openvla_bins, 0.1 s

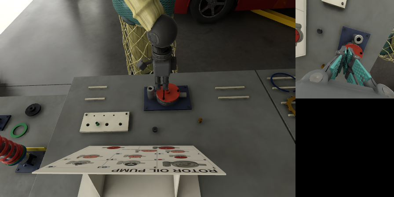R 55 -54 635, 7 58 81, 4 -81 58, 4. Base. Camera 632, -6 -59 -81

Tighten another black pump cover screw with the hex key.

128 128 129 129 138 142 0 128 128 128
